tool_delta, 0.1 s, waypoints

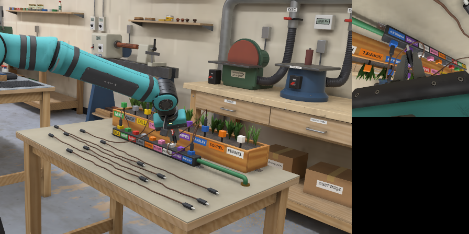R 19 392 1417, 20 78 59, -97 22 3, 13. Camera 505, 1 22 98, 100 -6 0

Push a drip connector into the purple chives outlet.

R486495511509477521487
